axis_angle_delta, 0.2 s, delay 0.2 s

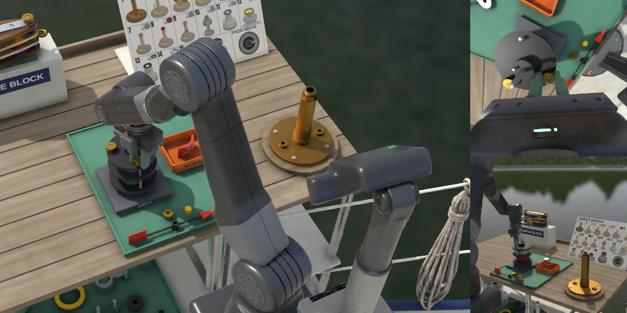R 526 88 160, 0 0 -100, -88 -48 0, 23. Base. Camera -602 515 1580, 56 -34 -76, -46 -89 6

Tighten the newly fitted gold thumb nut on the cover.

position: 0.0 0.0 0.0; rotation: 0.00 0.00 -1.00 55.0; gripper: 0.0
base: 0.0 0.0 0.0
